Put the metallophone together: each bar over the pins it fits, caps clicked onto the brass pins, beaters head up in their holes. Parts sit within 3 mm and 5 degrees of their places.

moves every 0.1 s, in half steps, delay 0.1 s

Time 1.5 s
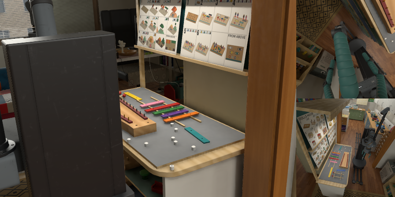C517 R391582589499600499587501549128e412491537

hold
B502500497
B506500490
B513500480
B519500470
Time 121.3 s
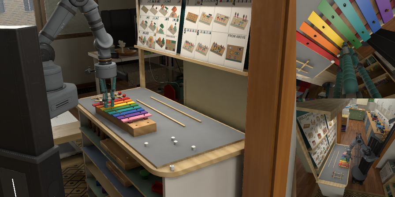C517 R448625628499600500549500413024e426499612

R500486500
R501474499
R505474493
R511482482
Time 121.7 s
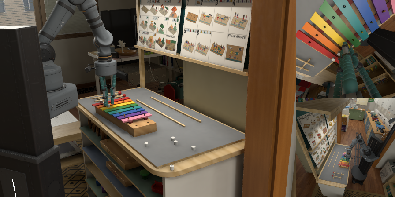C517 R448621628500600500549500413024e425497611

R531484459
R546484437
R552490424e531492456
R553496418e536500457
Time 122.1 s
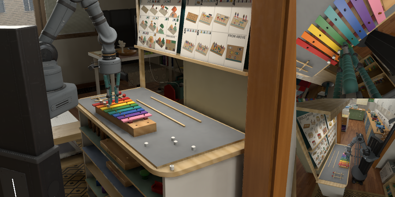C517 R456618617499600500549500413024e427494605

R553502418e540502458
R554506417e546506459
R553508415
R551510414
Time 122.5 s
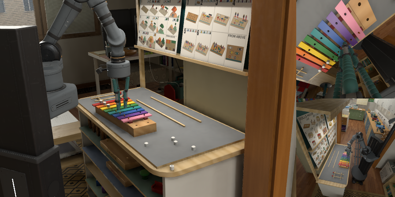C517 R468618599499600500549501413024e436494595

R547514415
R547518415
R546520413
R543522413
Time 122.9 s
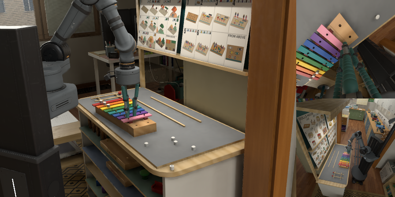C517 R479622580499600500549501413024e447497584

R541524414
R541526414
R539530414
R537530416
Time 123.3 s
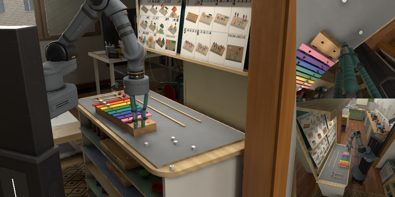C517 R488627561499600500549501413024e459502572

R531526429
R523520445
R515512465
R508506482
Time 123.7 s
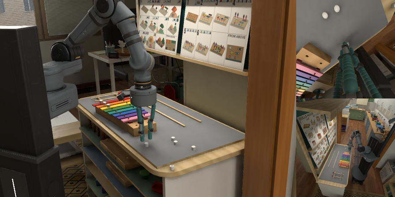C517 R494633546499600500549501413024e467508560

R503504495
R501502499
hold
hold
hold
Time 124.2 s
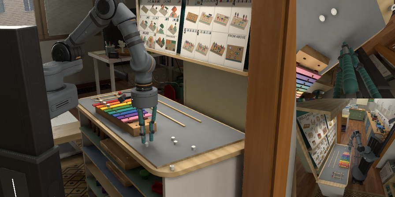C517 R495634545500600500549500413024e468509559

hold
R500502503
R501504504
R501506501
R500508500
R500510500
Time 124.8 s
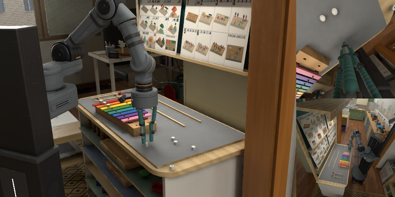C517 R495635545500600500549500413024e469510559

R500510500
R500510500
R500508500
R500508500
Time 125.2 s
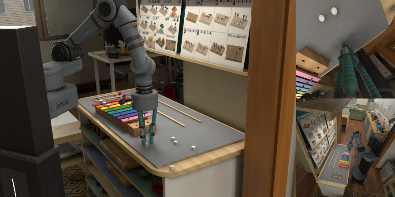C517 R495637545499600500549500413024e469512558

R500510500
R500510500
R500506500
hold
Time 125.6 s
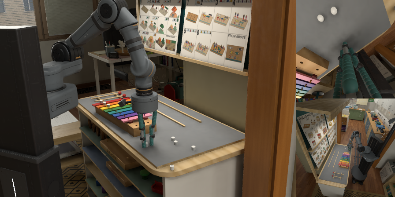C517 R495639545499600500549500413024e470513558

hold
R500500500500500500484
hold
hold
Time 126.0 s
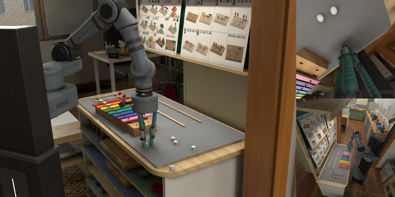C517 R495639545500600500549500413017e470513558

hold
hold
hold
hold
